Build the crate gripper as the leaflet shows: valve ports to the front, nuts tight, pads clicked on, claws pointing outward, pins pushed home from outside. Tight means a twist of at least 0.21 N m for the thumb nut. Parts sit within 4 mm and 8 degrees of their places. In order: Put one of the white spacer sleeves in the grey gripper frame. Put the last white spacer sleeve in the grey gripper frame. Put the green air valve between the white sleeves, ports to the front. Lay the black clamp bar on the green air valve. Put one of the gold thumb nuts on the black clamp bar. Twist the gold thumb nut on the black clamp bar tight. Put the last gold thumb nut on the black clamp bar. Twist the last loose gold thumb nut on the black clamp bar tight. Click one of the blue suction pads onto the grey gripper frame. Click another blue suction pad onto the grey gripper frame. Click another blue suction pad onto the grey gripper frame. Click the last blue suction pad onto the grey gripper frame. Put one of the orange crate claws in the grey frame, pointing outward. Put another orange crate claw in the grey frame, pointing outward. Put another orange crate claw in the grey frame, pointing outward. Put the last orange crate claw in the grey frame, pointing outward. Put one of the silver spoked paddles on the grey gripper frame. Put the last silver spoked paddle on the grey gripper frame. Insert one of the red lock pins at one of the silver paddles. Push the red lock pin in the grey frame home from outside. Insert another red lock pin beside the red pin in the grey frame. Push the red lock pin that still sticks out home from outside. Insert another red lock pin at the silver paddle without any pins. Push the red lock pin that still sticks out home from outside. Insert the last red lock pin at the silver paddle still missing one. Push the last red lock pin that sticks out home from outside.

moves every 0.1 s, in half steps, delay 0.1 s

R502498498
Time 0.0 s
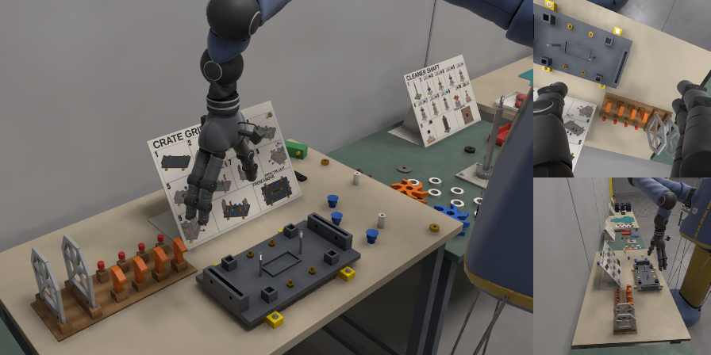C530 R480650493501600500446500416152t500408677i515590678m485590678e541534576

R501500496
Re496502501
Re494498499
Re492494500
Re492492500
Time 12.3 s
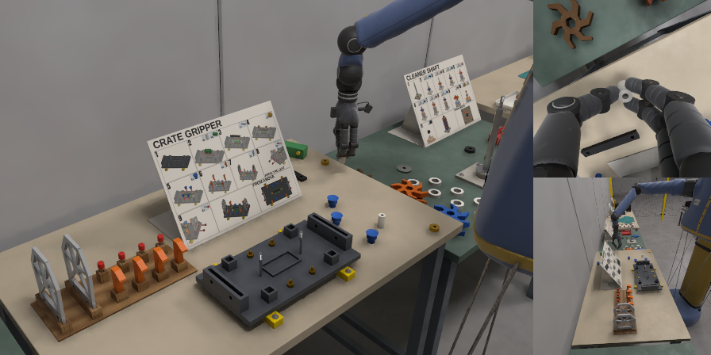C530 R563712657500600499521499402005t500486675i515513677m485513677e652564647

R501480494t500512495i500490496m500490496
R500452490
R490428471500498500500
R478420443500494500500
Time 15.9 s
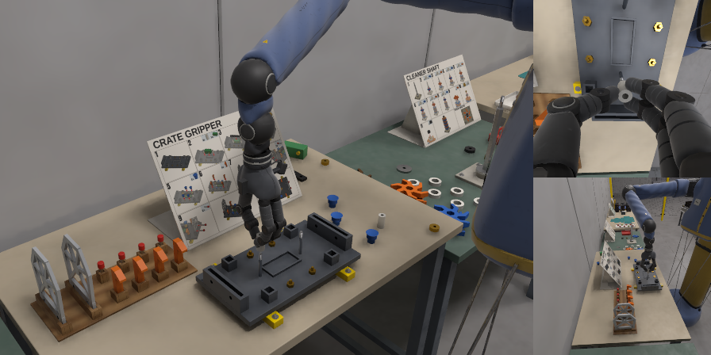C530 R497691513504600495566494425005t500486675i515513677m485513677e550562598

R502516500
R502510498
R502508498
R502508498
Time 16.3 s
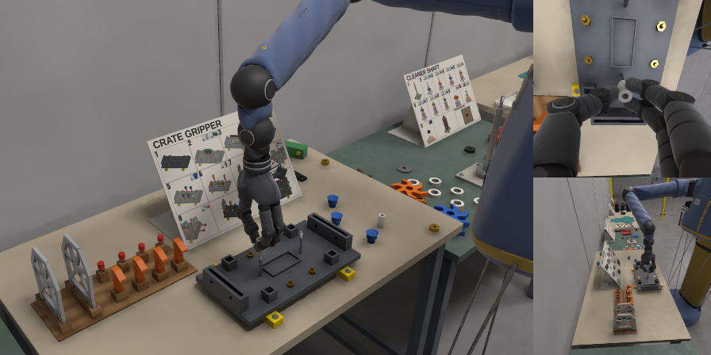C530 R498694513504600495566493425005t500486675i515513677m485513677e550564598

hold
R500500498502500500500
hold
hold
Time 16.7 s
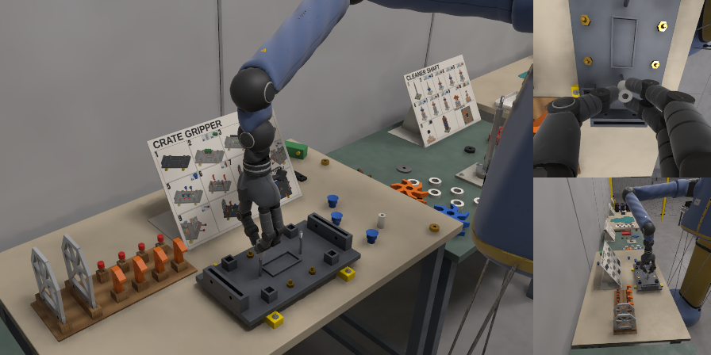C530 R498695513504600495566494425005t500486675i515513677m485513677e549565598

R501518496
R501538496e497524495
R502550498e496532493
R501548496e499536494
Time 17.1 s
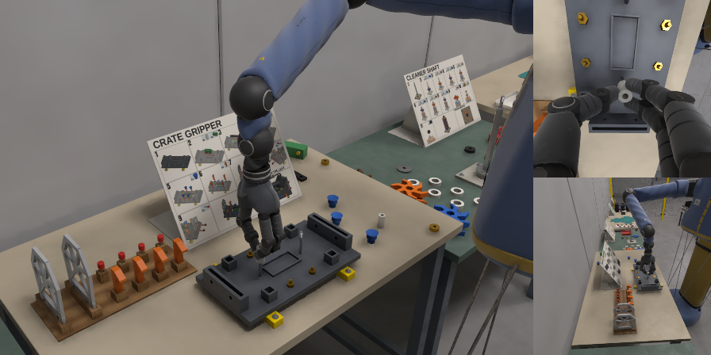C530 R498701513504600496566494425005t500486675i515513677m485513677e549567597

R501546496e499536494
R502542498e499532494
R502524498e502518500
hold
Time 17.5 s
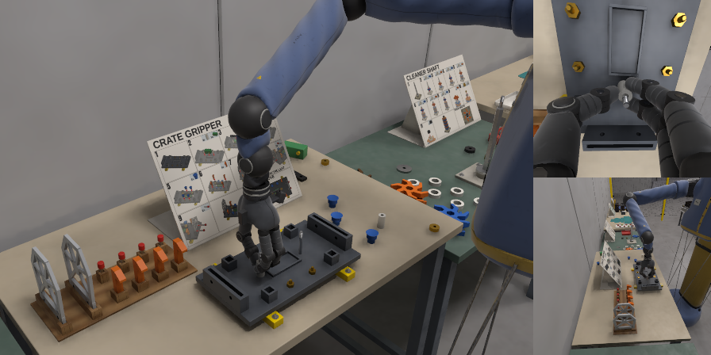C530 R498711513505600496566494425005t500486675i515513677m485513677e548574595

hold
hold
Rt500506498i500495498m500495498
Rt500501500i500499500m500499500
Rt500498500i500501500m500501500
